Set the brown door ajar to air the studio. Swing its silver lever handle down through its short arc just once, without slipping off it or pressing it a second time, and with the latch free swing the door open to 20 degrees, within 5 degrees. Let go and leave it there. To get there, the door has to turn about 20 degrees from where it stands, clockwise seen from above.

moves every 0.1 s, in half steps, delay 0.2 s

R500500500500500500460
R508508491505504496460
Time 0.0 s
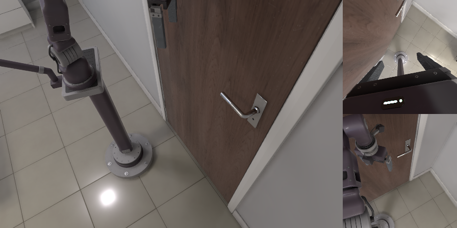C555 R487605397501600498473499404110e426553394

R520520480510510488460
R535536463517514480460
R548550450522518476469
R558560439526520474500
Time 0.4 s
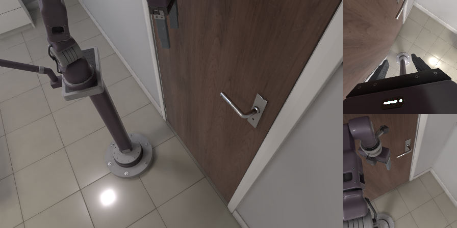C555 R491609393508600505468507405070e424553391

R564564437528522475500
R567568436528522475500
R568570441528522478500
R570574445529524481500
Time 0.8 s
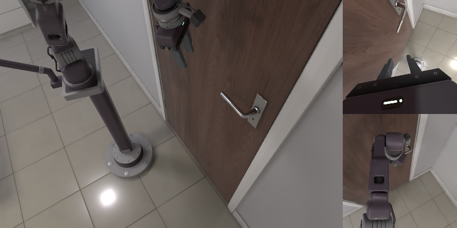C555 R503622382525594521458530414045e425558378

R573576452529524481500
R578580464531524482500
R577584476531524484500
R575580491531524489500
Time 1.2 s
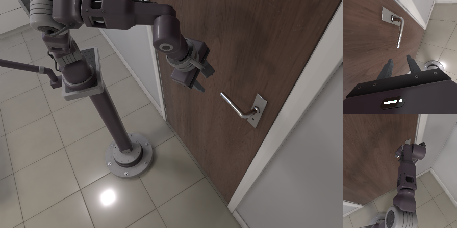C555 R520639372543583536450555433045e430570364

R567574503531526492500
R558564513529524495500
R546552517522522500500
R535540520515516502500
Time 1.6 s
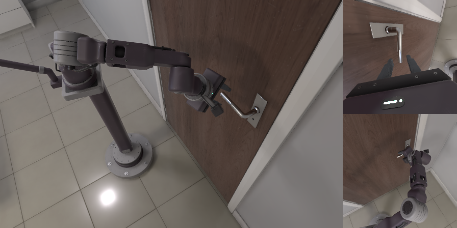C555 R531652372552573544444568452045e438585355

R524530518
R514518511503504499500
R507508504
hold
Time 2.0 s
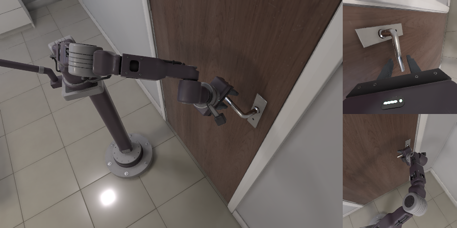C555 R536658375554571545440570461045e442589355

hold
R500500500500500500460
R500500500500500500460
R500500500500500500460
R500500500500500500460
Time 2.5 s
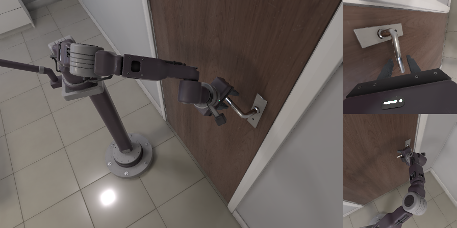C555 R537659375555571545440570461032e443589355

R500500500500500500478
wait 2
R501502498495500497500
R502510497488500492500
R502520494476500485500
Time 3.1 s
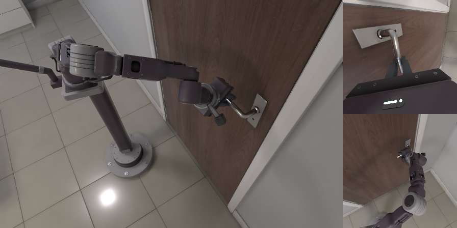C555 R536659375554571545440570461015e442589356

R504526490469500482500
R505530489465500480500
R508530488464500479500
R508530484464500479500
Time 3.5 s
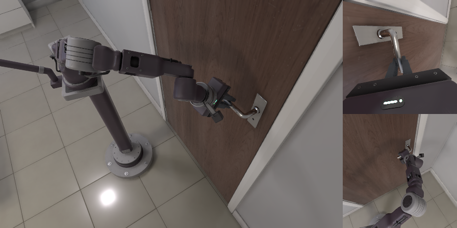C555 R537663374562571533447569450015e441584358

R508528484464500482500
R509526482464500482500
R509524482466500483500e543490556
R510520485471500486500e544496554
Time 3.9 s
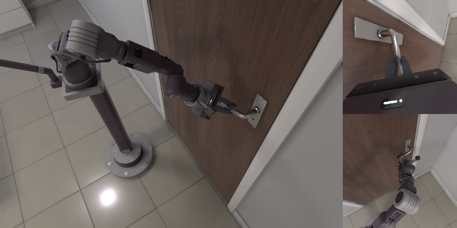C555 R539668371573567516458561433015e446580366

R509516487478500490500e538500545
R502510489484502495500e526500533
R493506488489504498500e514496523
R477506483493506500500e504490517
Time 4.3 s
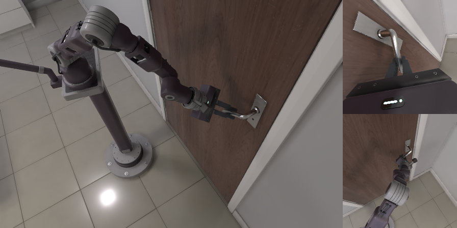C555 R540671368580560504464553423015e452580374

R461506475494508501500e496486514
R443504471496512502500e484480506
R428502468501514506500e472474496
R416496472512516510500
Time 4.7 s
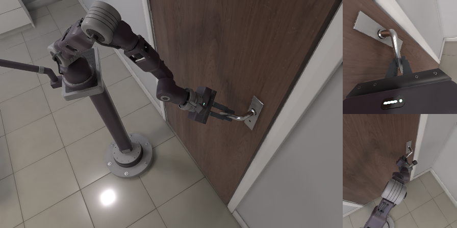C555 R535671365580559501462552424016e450577374

R409490480524516515500
R408486484531514518500
R406482487534514517500
R407480490537514516500
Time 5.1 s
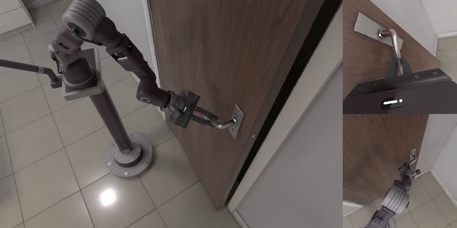C555 R518669361577564498451558435015e438570370

R407480493538514515500
R411478495538512515500
R417478497539512513500
R432478499537508512500
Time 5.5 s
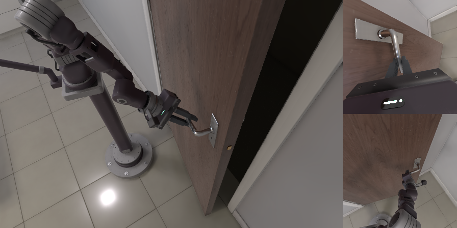C555 R497664358571570508438567459015e415566362

R445480501532506509500
R460484500527504506500
R473488502522502502500e430550460
R485492502514500500500
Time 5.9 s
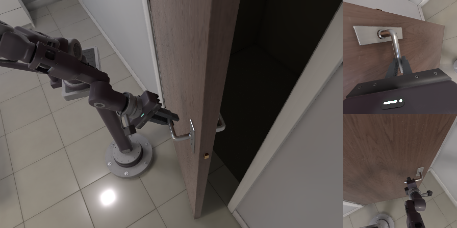C555 R487660358567572517431569477016e392572352

hold
hold
hold
R502500501503496499529
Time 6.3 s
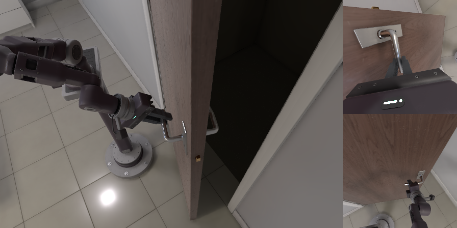C555 R484659358566572521430570484015e388575350

hold
hold
hold
hold
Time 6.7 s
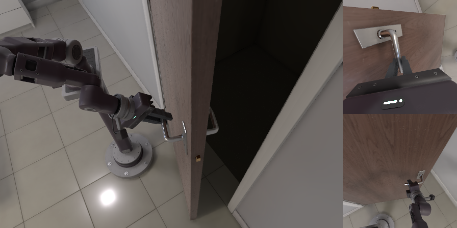C555 R484659358566572522430570484034e388575350

hold
R498498499
R486486496
R470468491
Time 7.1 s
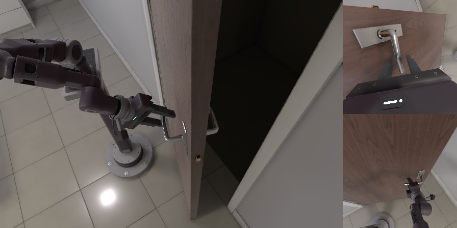C555 R484659358566571523430570483044e387577349

R456450484
R448436481
R445426482
R451424483
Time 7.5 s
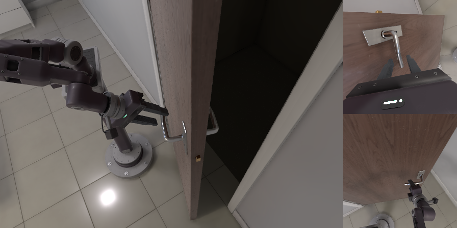C555 R476650355566571523430570483044e375578351

R465438487
R478456493
R489478498
hold
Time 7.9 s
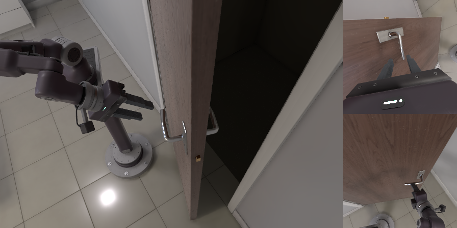C555 R468637353566571523430570483044e365579355

hold
hold
hold
hold
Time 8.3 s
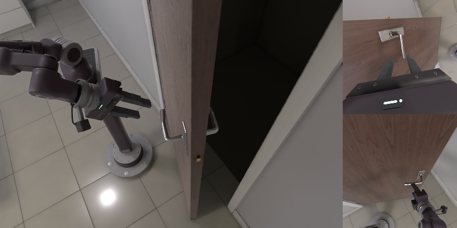C555 R468636353566571523431570483044e364579355

hold
hold
hold
hold
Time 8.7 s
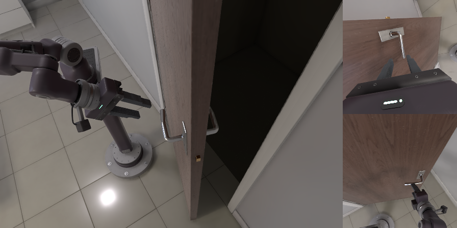C555 R468636353566571523431570483044e364579355

hold
hold
hold
hold
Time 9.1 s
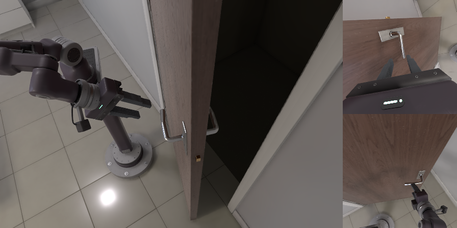C555 R468636353566571523431570483044e364579355

done
